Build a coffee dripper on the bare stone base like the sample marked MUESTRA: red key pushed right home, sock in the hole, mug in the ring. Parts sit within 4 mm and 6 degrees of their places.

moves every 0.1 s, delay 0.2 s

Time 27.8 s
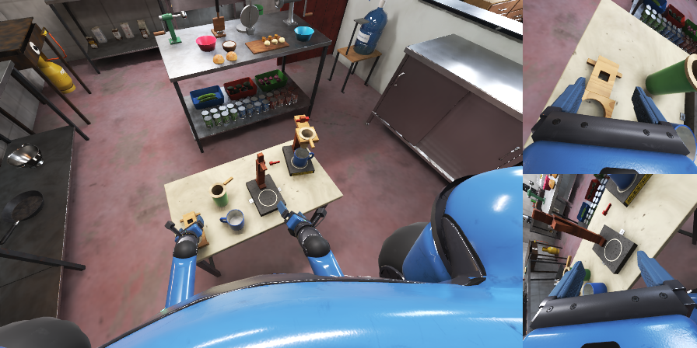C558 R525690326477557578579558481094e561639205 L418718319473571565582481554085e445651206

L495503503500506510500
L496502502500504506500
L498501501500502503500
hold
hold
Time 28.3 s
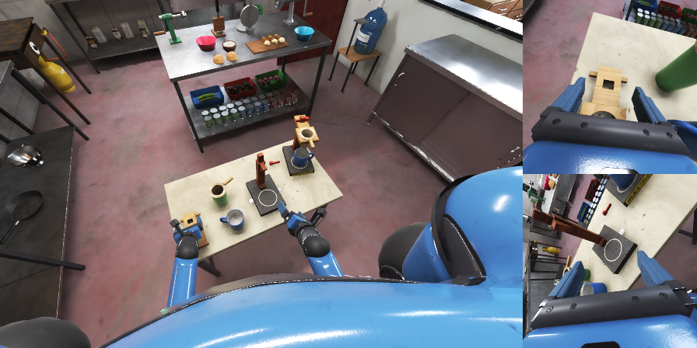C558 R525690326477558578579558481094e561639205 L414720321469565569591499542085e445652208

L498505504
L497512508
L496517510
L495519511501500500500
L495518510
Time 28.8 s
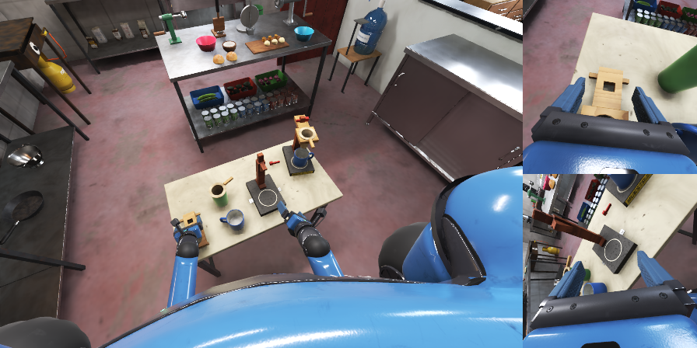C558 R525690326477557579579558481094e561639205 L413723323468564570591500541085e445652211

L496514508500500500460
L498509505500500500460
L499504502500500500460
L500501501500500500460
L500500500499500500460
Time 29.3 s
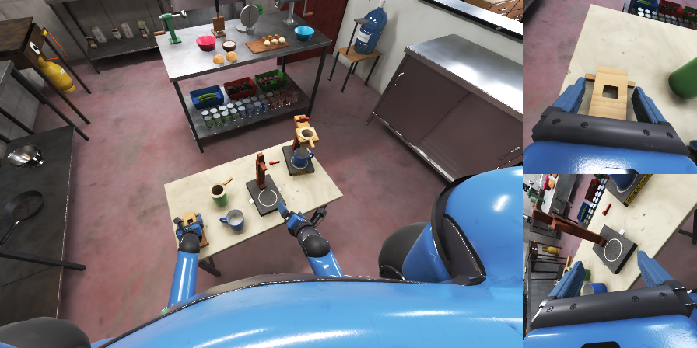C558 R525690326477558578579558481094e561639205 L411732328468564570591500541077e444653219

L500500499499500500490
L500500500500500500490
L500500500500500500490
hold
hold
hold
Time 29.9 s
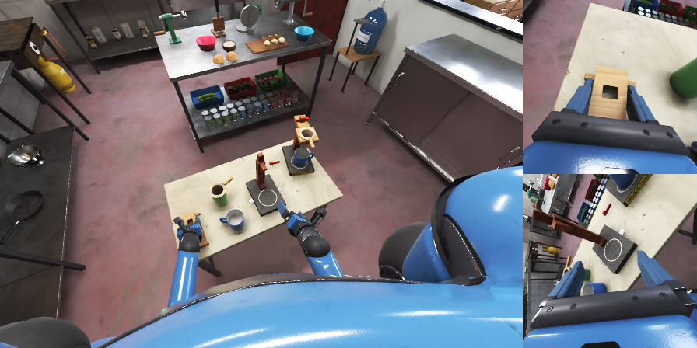C558 R525690326477557578579558481094e561639205 L411732328468564570591500541060e444653220

hold
L500492500
L501483501
L508471508501501500500
L516461514
L523457518
L528458520
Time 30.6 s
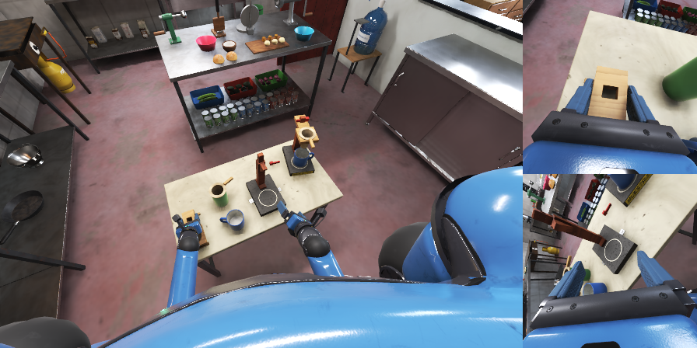C558 R525690326477558578579558481094e561639205 L412727329468564570591500541060e444653217

L531459521
L532461522
L534463523
L535465524
L536467524
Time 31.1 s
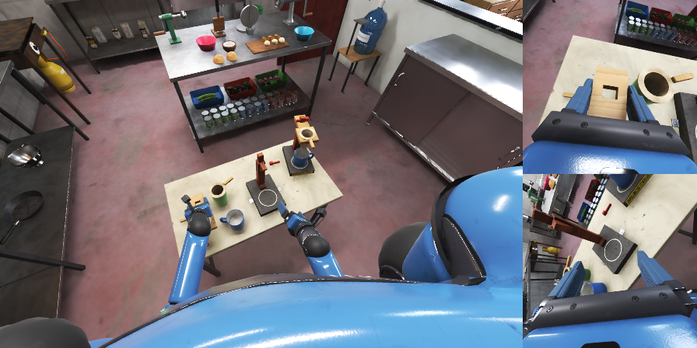C558 R525690326477557578579558481094e561639205 L428702340469564571591500541060e441653220

L537468525
L538469525
L538469524500499500500
L538468523
L538468523
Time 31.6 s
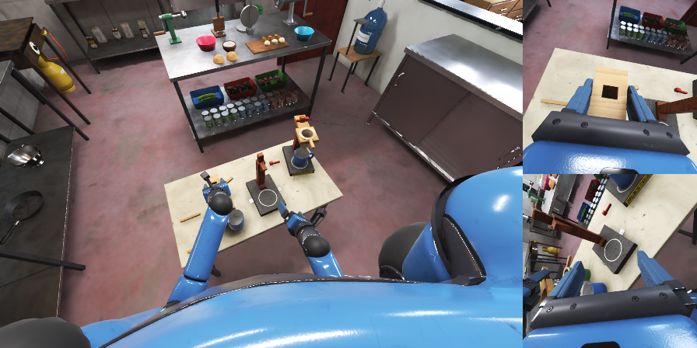C558 R525690326477558579579558481094e561639205 L448684354469563571591500541060e444653236

L539468523
L539469523
L540472524500499500500
L542476524
L543483524
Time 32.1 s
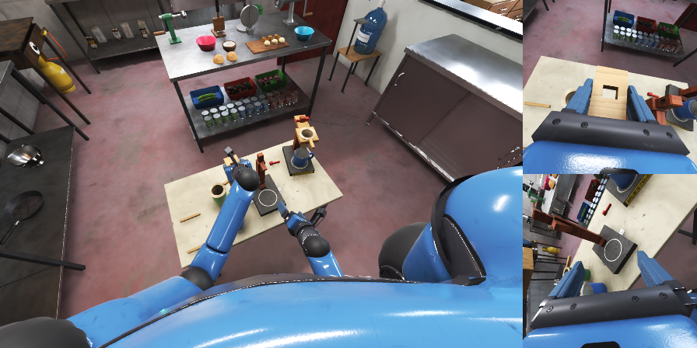C558 R525690326477558578579558481094e561639205 L467668366468563570591500542060e455648255

L542491522499501499500
L535500515499502499500
L524508508
L512509503
L503507500500501500500
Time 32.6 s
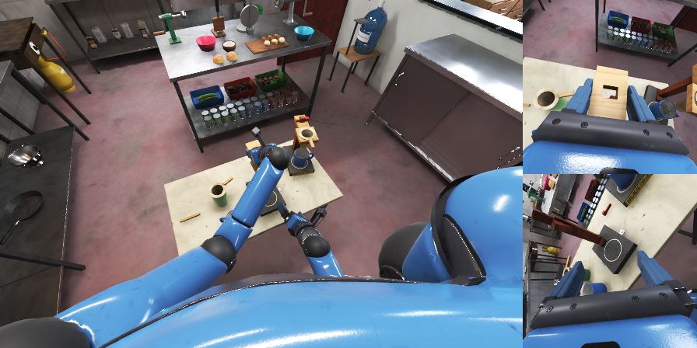C558 R525690326477558578579558481094e561639205 L490659378467564570590500543060e469638271

hold
hold
hold
hold
L500503500
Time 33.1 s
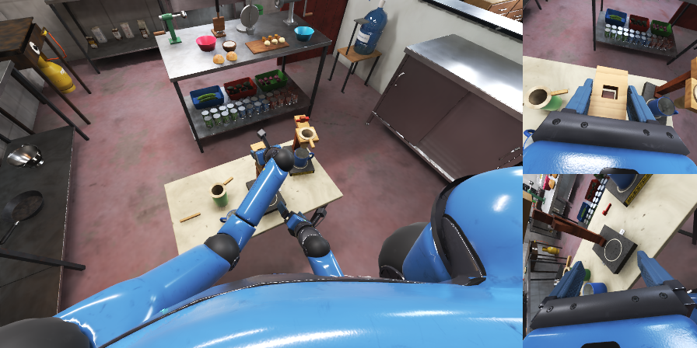C558 R525690326477558578579558481094e561639205 L495662380468564570591500541060e471637272

L499506501501500500500
L499507500
L499509500
L500514500
L500518500
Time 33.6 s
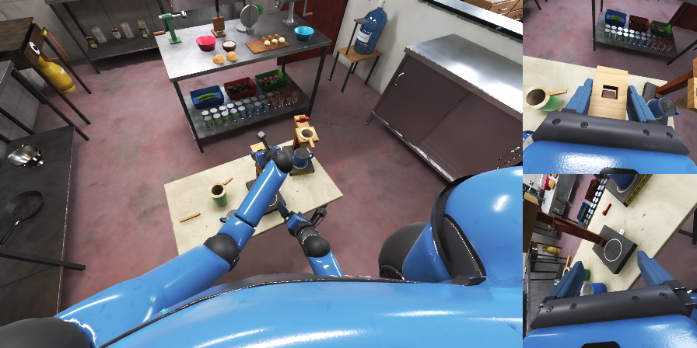C558 R525690326477558578579558481094e561639205 L494665380468563571591500541060e470637272

L500521499
L500520499
L500514499
L500506500
hold
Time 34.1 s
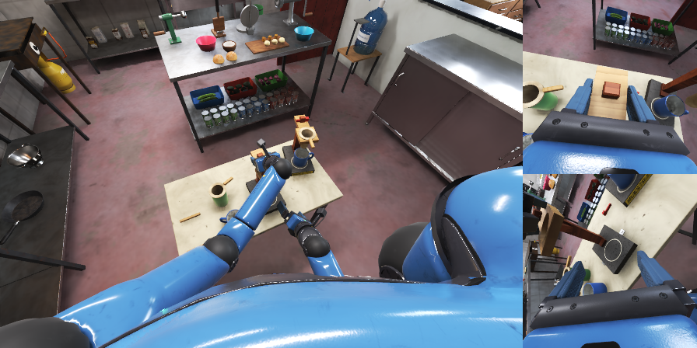C558 R525690326477558578579558481094e561639205 L494674380468563571591500541060e470638271

hold
hold
L500502500500500500525
hold
hold
hold
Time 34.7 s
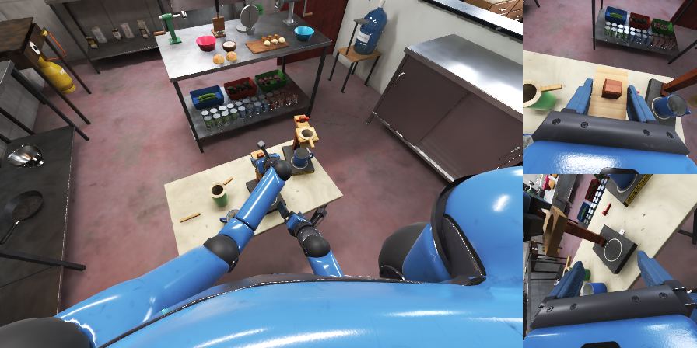C558 R525690326477557579579558481094e561639205 L494676380468563571591500541060e470638271

hold
hold
hold
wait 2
L502492495
L504484489
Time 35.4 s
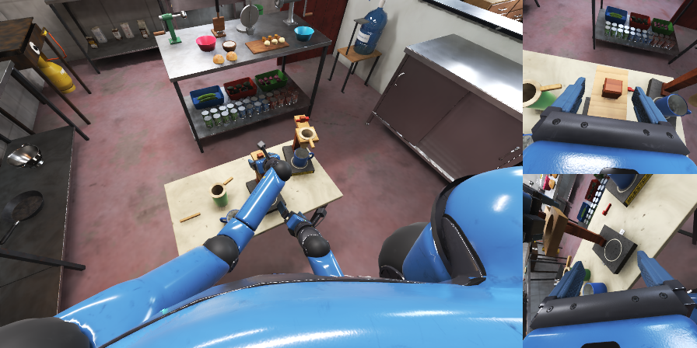C558 R525690326477557578579558481094e561639205 L494676380468563571591500541085e470638271

L505477484
L501473480501501501500
L488478478503503503500
L473485478506505504500
L459495482508507505500
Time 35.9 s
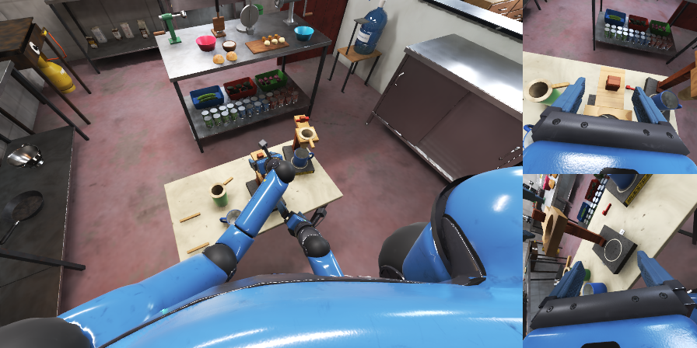C558 R525690326477558578579558481094e561639205 L495666372469562572592500540085e469641266

L451505487510509507500
L450515491511509508500
L453522494511509508500
L456528496510509508500
L459532496510509509500
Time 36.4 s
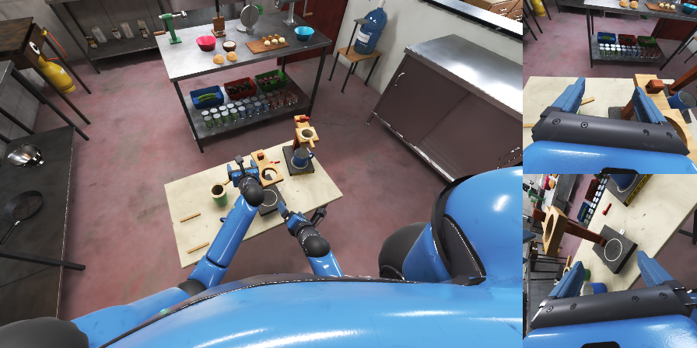C558 R525690326477557578579558481094e561639205 L475667365474548584596505527085e452651246

L461533495511509509500
L462531495510510508500
L468525495507510506500
L474518496505508505500
L476514497504507505500
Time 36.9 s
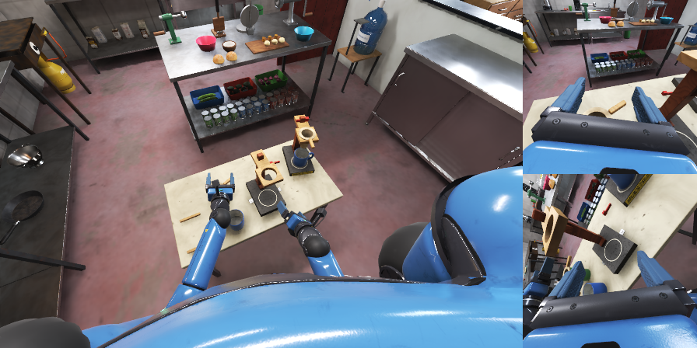C558 R525690326477557578579558481094e561639205 L450684362486526596598518509085e442654230

L473513496503510505500
L467513495501513505460
L464509495499513506500
L465505495497513506500
L466503494495513505500
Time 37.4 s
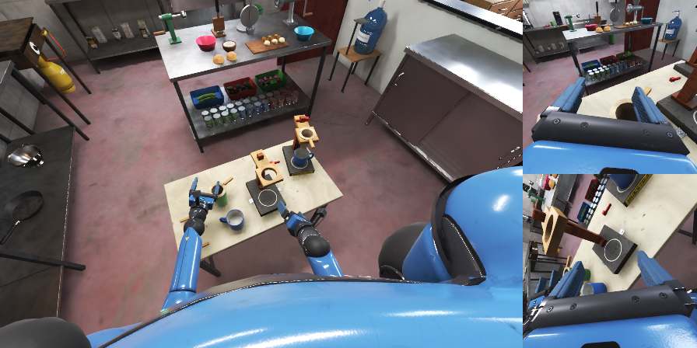C558 R525690326477557578579558481094e561639205 L436692360501520598596526493085e442654227

L464502493492514506500
L462500494490515506500
L462498494490515506500
L464497493491514506500
L468497493492513505500
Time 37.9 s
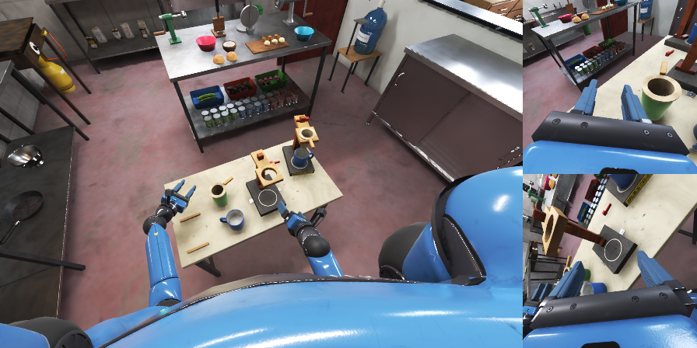C558 R525690326477557578579558481094e561639205 L414693356526535590586534462045e438653235

L474497495493510504500
L483497497495507503500
L491498498497505502500
L496499500
hold
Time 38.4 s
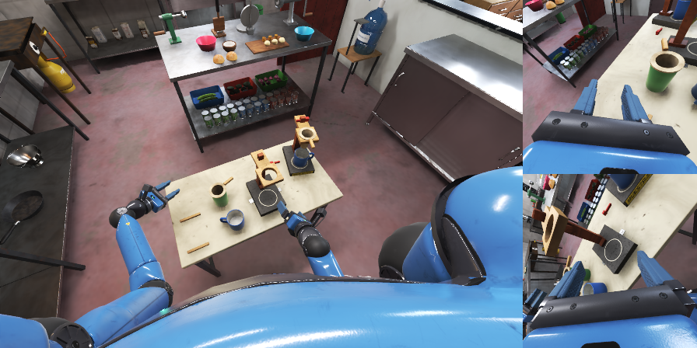C558 R525690326477558578579558481094e561639205 L400692353539548579574534442045e428651245

hold
hold
B502500495
B508499486
B515497474
B521496463
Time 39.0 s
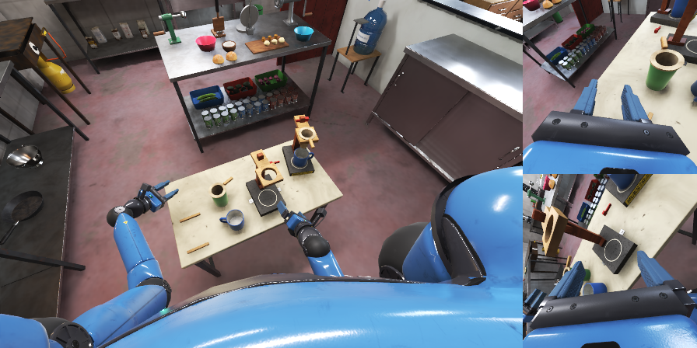C558 R525690326477557579579558481094e561639205 L399692353540548578574534441045e426650247

B527494453
L501501503 B532493444
B534492438
B536492434
B538491432
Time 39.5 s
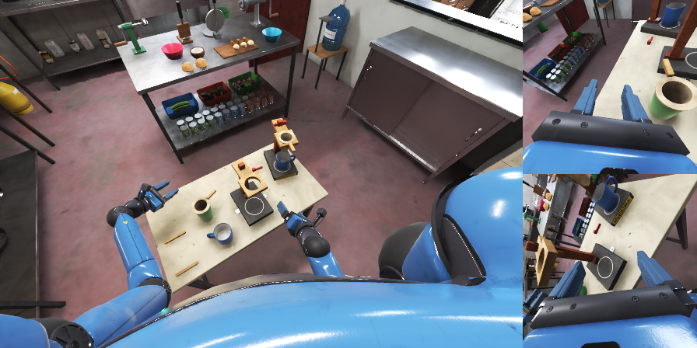C558 R525690326477557579579558481094e561639205 L399692353540548578574534441045e426650247

B538491431
B536491433
B534492438
B531494444
B527495452
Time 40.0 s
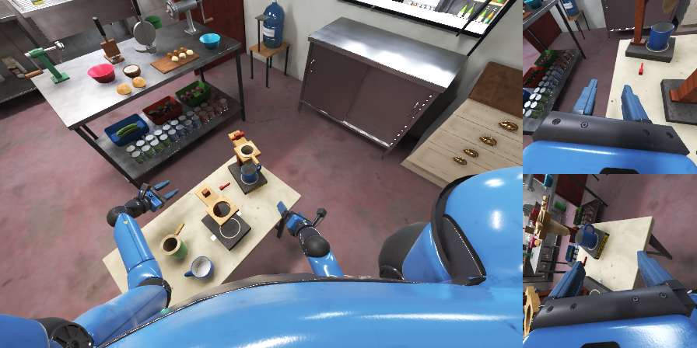C558 R525690326477558578579558481094e561639205 L399692352540548578574534441045e426650246

B521496461
B515497472
B509498484
hold
hold
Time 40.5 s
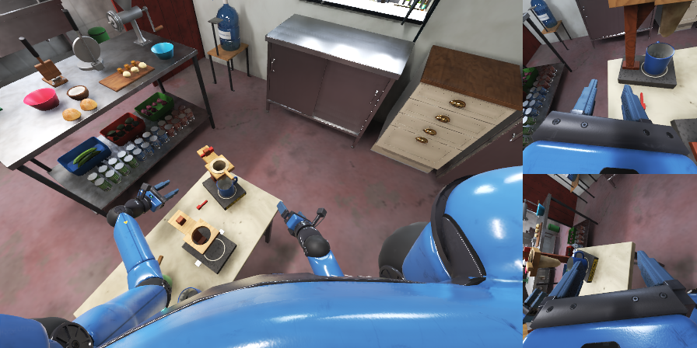C558 R525691326477558578579558481094e561639204 L399692352540549578574533441045e426650247

hold
hold
hold
hold
hold
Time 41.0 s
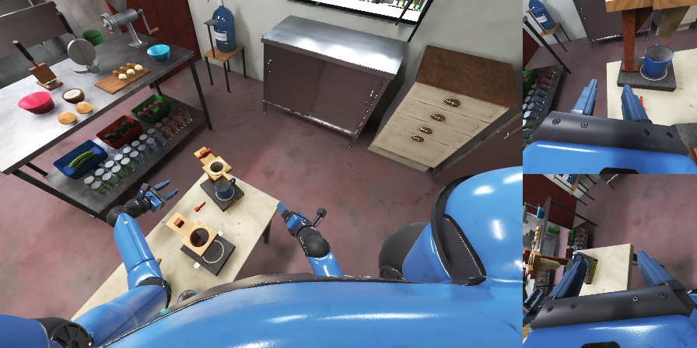C558 R525690326477557579579558481094e561639206 L399692353540548578574534441045e426650247

hold
hold
L503508495498500498500
L507518491496500496500
L513531486493500494500
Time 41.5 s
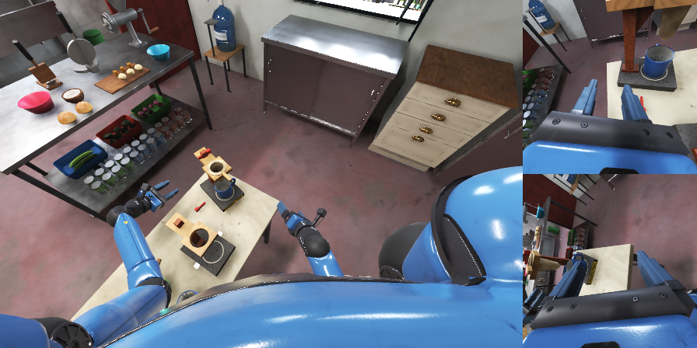C558 R525690326477558578579558481094e561639205 L399692353540548578574534441045e426650246

L517541481490500492500
L518544478489500491500
L517542478489500491500
L515535482491500493500
L512527486493500495500
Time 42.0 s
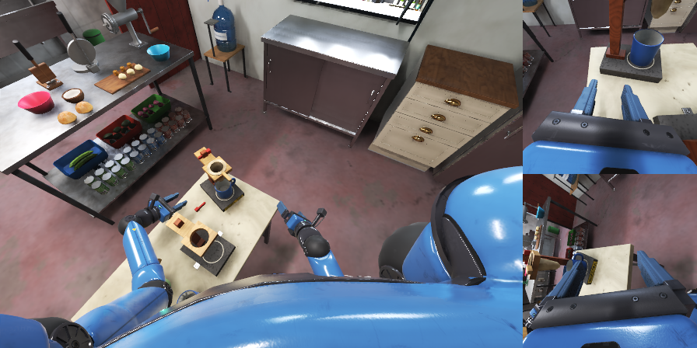C558 R525690326477558578579558481094e561639205 L406710344547554570577515438045e427651245

L507517491495500497500
L503508496497500498500
L501503498
hold
hold
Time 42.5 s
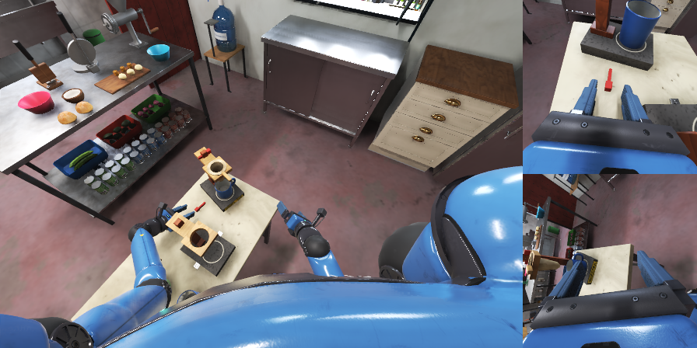C558 R525690326477558578579558481094e561639205 L412723338552557564578501437045e426650247

hold
L503505503
L505510506
L506513508
L507514508499500501500
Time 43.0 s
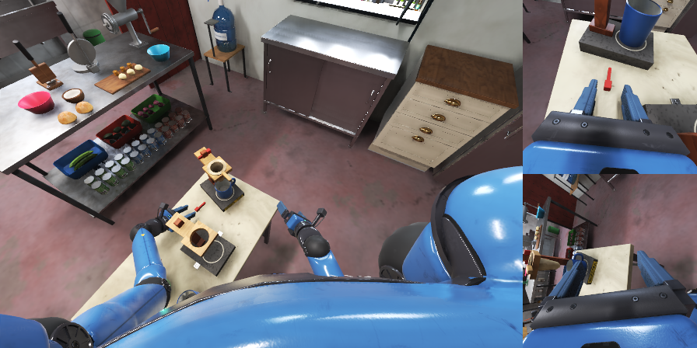C558 R525690326477557579579558481094e561639205 L413725338552557564577500437045e426650247

L506513508
L505512507500500500460
L503508505500500500460
L502504502500500500460
L501502500
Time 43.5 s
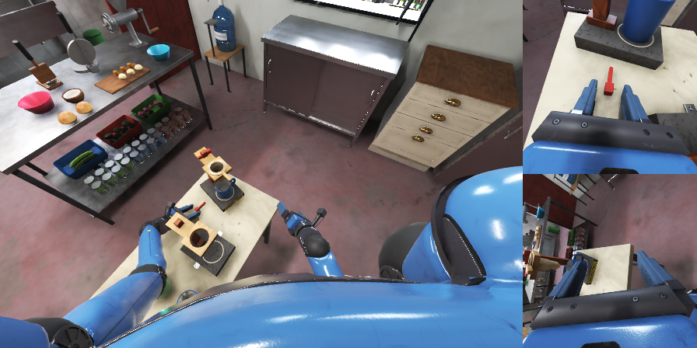C558 R525690326477558578579558481094e561639205 L416732342552557563577500437045e422647255

hold
L500499500500500500470
hold
L500500500
hold
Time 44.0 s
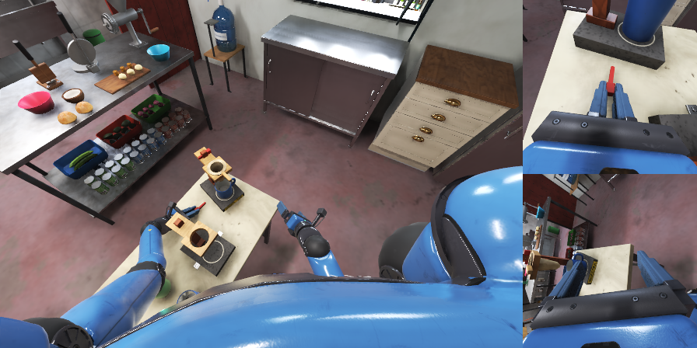C558 R525690326477557578579558481094e561639205 L416733343552557563577500437015e421647256

hold
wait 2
L500496500
L499491500
L496484502500499501500
L491478507501496500500
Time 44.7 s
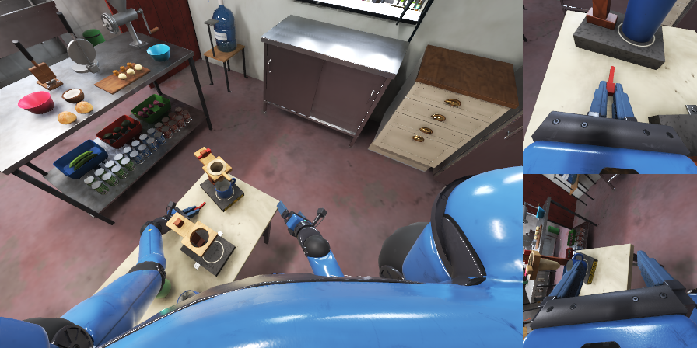C558 R525690326477558578579558481094e561639205 L416732343552557563577500437015e421647256

L479476520502491500500
L468477532502486500500
L462478539502484499500
L463481541502483498500
L463482541502482499500
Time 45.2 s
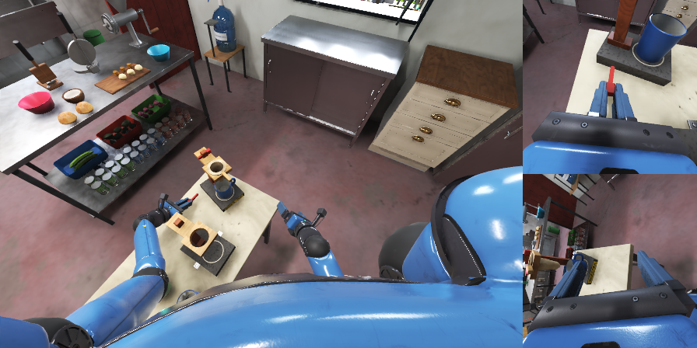C558 R525690326477557579579558481094e561639206 L409722349545557569583502445015e422648254

L465483539503481499500
L469483537504481499500
L473484535504481500500
L477485532504481500500
L481486530505481500500
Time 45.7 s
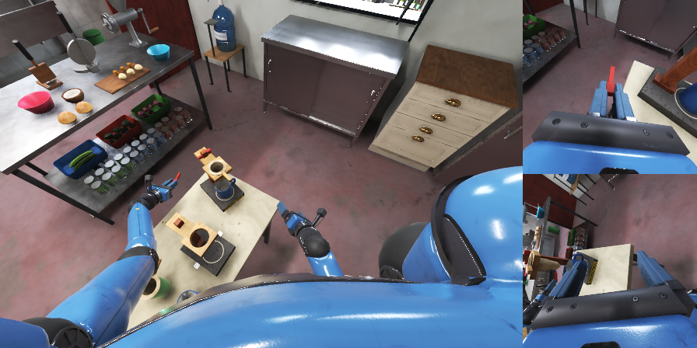C558 R525690326477558578579558481094e561639205 L387711373518551584598501479015e416641266

L485486527505481500500
L489486524505481500500
L492486521504481500500
L495487517503481501500
L498487514502481501500
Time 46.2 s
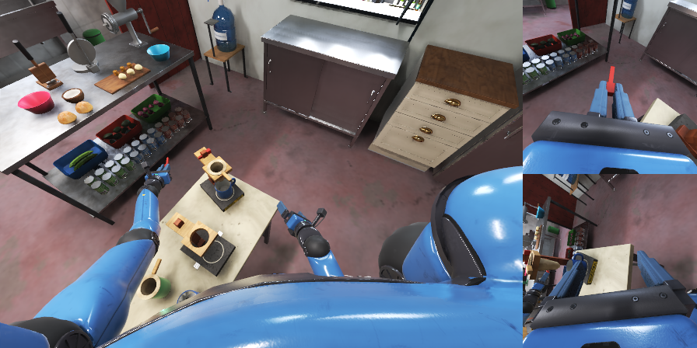C558 R525690326477558578579558481094e561639205 L377703389487543589599500515015e416635276

L501487511501481500500
L504486509500481499500
L506485506499481498500
L509484502498482497500
L512482499497482497500
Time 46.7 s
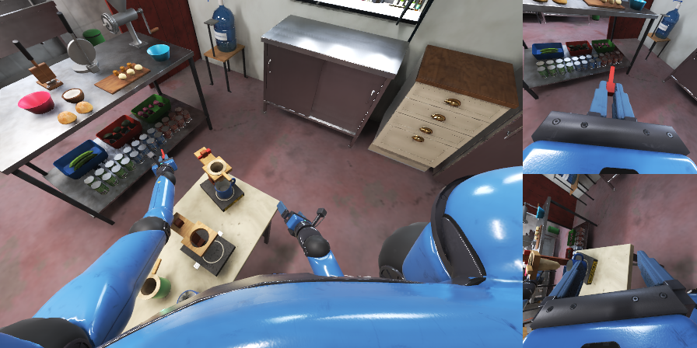C558 R525690326477558578579558481094e561639205 L376695397455541580587499549015e424633283

L515481496496481497500
L517478494497481496500
L519475491497482496500
L519473489497482496500
L520471486498481497500
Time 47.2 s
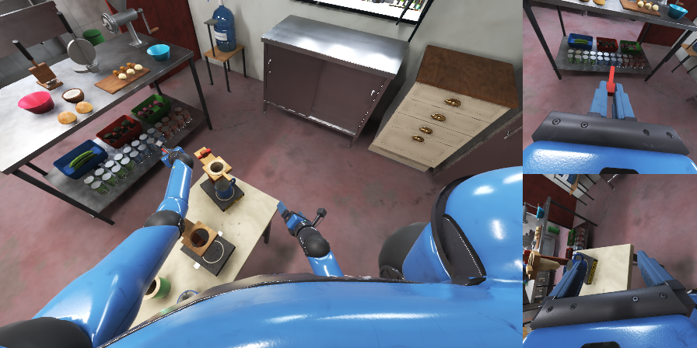C558 R525690326477558578579558481094e561639205 L383685396434548558565497576015e433631287

L522469484499480497500
L525469482500480498500
L526468481500481498500
L528468480501481499500
L529469479502480499500
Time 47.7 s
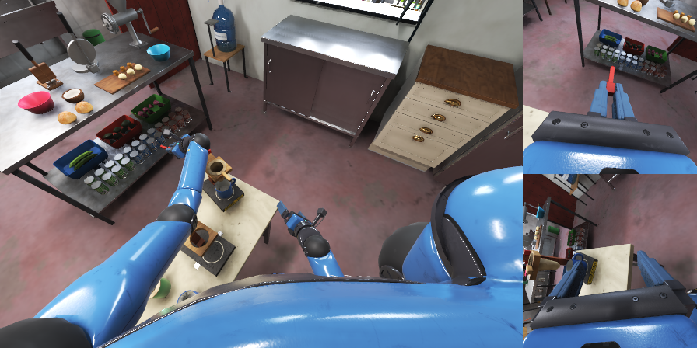C558 R525690326477558578579558481094e561639205 L396670388422554530534496594015e442629290

L528470480502481499500
L525472481502483499500
L519476485502486500500
L513483490501490500500
L507490494501494500500
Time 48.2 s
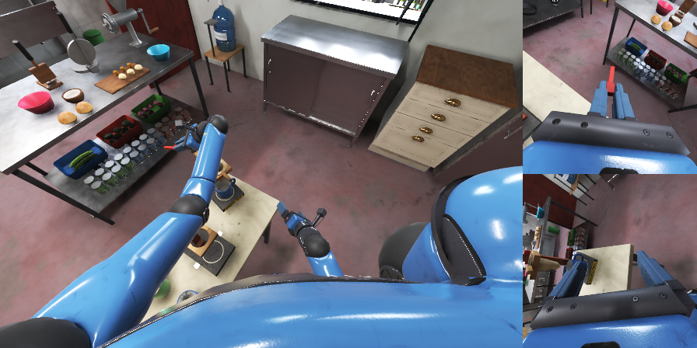C558 R525690326477557578579558481094e561639205 L412654377418557505501493600015e450624295

L503495497
L500497499500499500500
hold
hold
hold
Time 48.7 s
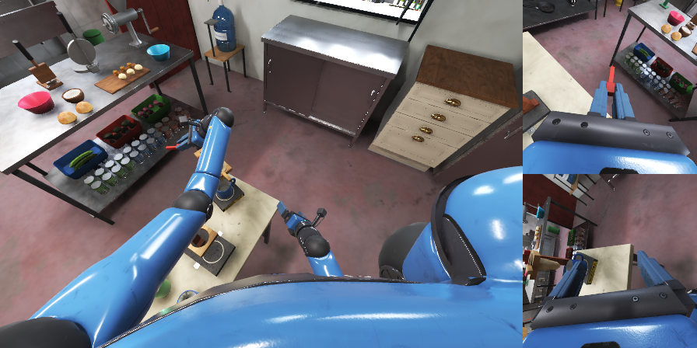C558 R525690326477558578579558481094e561639205 L416649374418557497491491599015e452621297

B500499501
B500495505
L500500500 B499489510
B499483516
B499478521
B498473526
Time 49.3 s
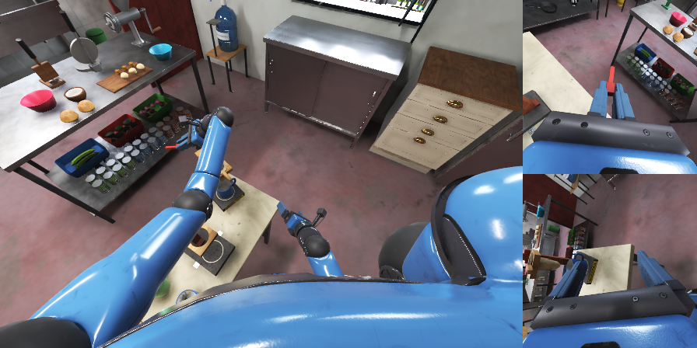C558 R526690326477558579580558481094e562639205 L416649374418557497490492599015e453621297

B498468531
B498463536
B498459540
B498456543
B498453546
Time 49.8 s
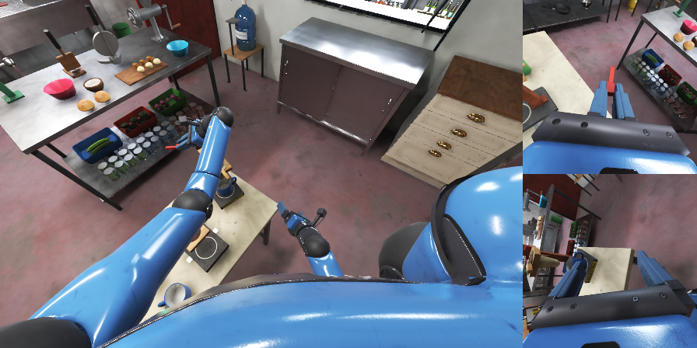C558 R525690326477557579579558481094e561639205 L416648374418557497490491599015e453621297

B498450549
B498447551
B498446552
B498445553
B498445553
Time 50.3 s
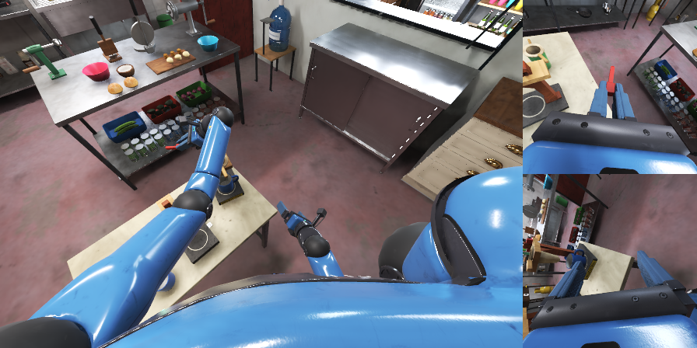C558 R525690326477557579579558481094e565639207 L416648374418557497490491599015e454621296

B498445553
B498446553
B498447551
B498449549
B498452547
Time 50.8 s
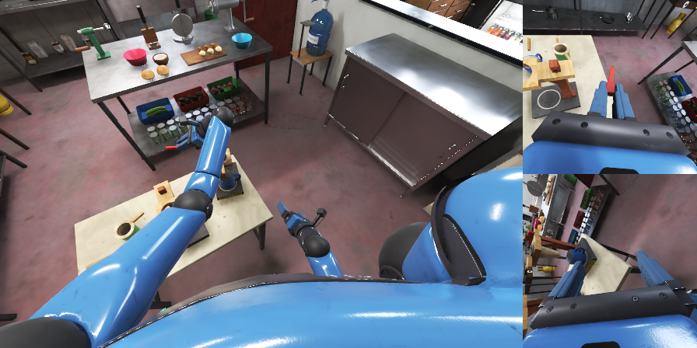C558 R525690326477557579579558481094e561639205 L416648374418557497490491599015e452621297

B498455544
B498458540
B498462536
B499467532
B499472528
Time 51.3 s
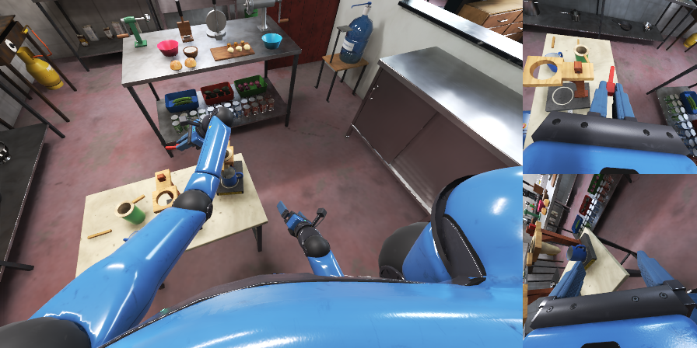C558 R525690326477557578579558481094e563639207 L416648374418557497490492599015e453621296

B498477523
B498482518
B499488512
B500493506
hold
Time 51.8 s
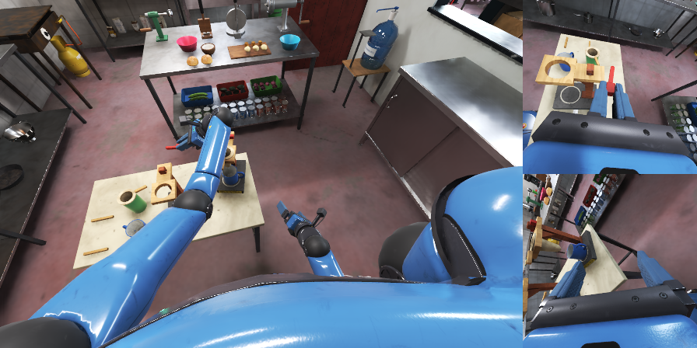C558 R525691326477558578579558481094e560639205 L416648373418557497490492599015e452621296

hold
hold
hold
hold
hold
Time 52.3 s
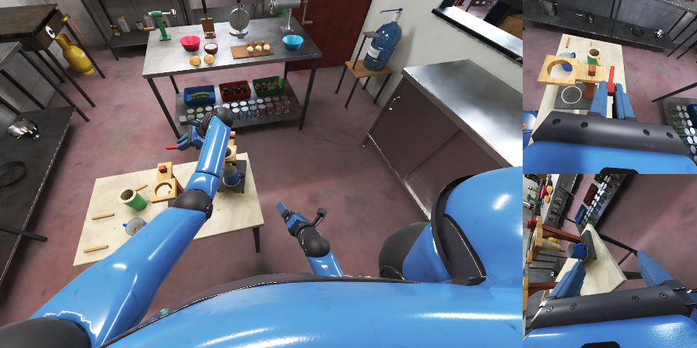C558 R525690326477558578579558481094e561639205 L416649374418557497490492599015e452621297

L500506496497499500500
L499514491494497499500
L498527485495493499500
L498537481496491499500
L495536483497493499500
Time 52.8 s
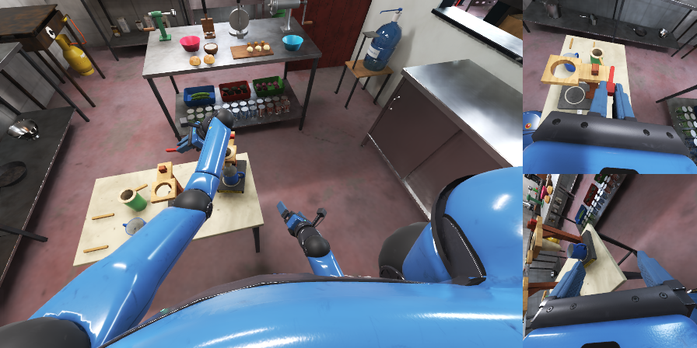C558 R525690326477557578579558481094e561639205 L416651372418557492488496599015e452621297

L493527488499496500500
L494516493500498500500
L496508497
hold
hold
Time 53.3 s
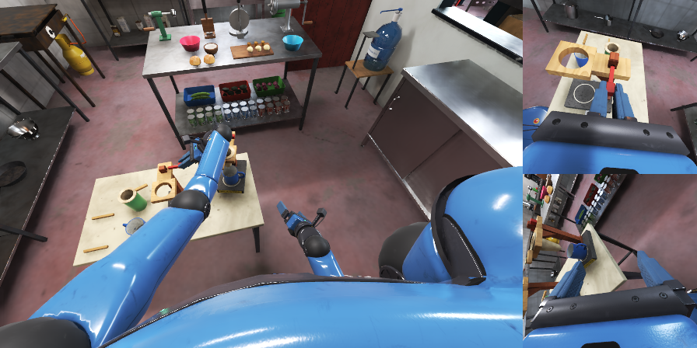C558 R525690326477558578579558481094e561639205 L413667364420557481477500597015e450621297

hold
L497502500
L495504500500500499500
L493503500
L491501499
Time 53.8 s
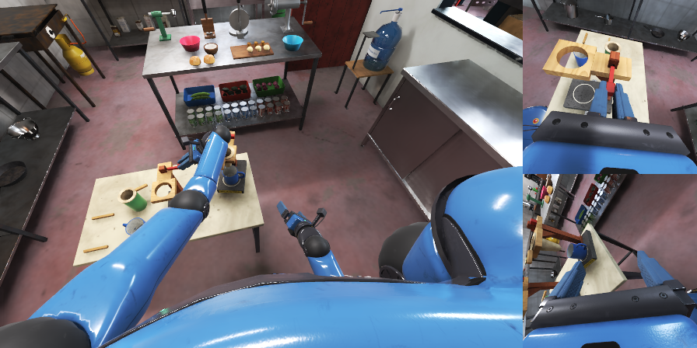C558 R525690326477558578579558481094e561639205 L412669364420557481477500597015e450621297

L486500496
L481500495
L478501495
L480500496
L485501496
